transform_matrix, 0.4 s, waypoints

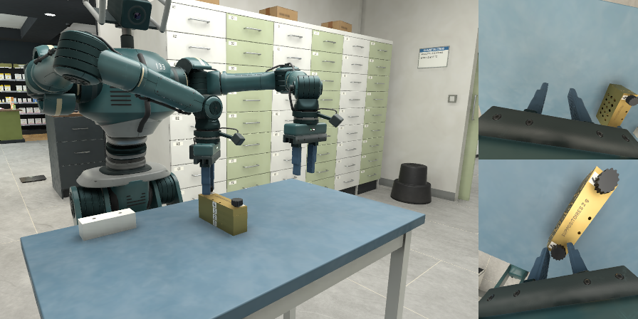R 355 74 81, 0 -1 -100, 70 -71 1, 35. L 503 277 130, 0 0 -100, -7 -100 0, 40. Base. Camera 1056 -373 320, -77 61 -19, 62 79 0
right matrix: 0.711 0.703 0.004 0.355 0.703 -0.711 -0.005 0.074 -0.001 0.006 -1.000 0.081; gripper: 0.035
left matrix: 0.997 -0.075 0.002 0.503 -0.075 -0.997 0.001 0.277 0.002 -0.001 -1.000 0.130; gripper: 0.040
base: 0.000 0.000 0.000

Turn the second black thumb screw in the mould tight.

right matrix: 0.683 0.731 0.003 0.354 0.731 -0.683 -0.008 0.074 -0.003 0.007 -1.000 0.082; gripper: 0.013
